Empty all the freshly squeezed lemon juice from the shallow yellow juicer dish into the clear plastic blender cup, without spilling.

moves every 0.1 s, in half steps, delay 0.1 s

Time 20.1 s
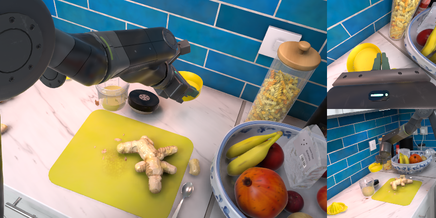C547 R539636391567566534544502410003e469537307

R557582501513508508500
R545580499506506503500
R531570499
R512550498500502498500
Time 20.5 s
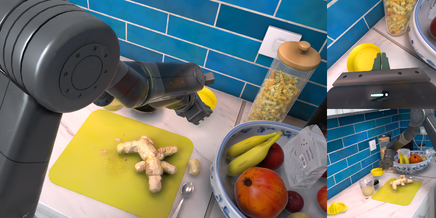C547 R551654392564567536539512409003e480547315

R500530498
R496514499
R498506500500500500519
hold
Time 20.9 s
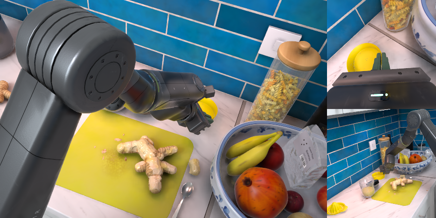C547 R552660392565567536539511409003e481550317

R498500498
hold
hold
hold
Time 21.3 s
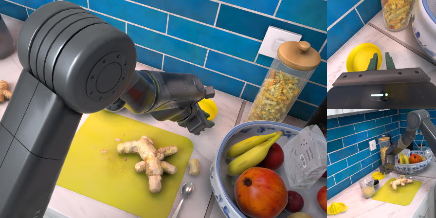C547 R552661392565567536539512409022e482550317

hold
hold
hold
hold
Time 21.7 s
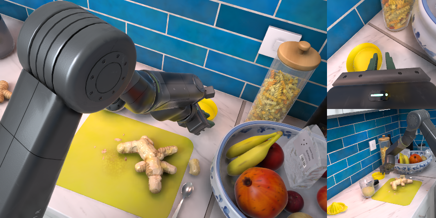C547 R552660392565567536539511409022e482550317

R496498501
hold
hold
hold
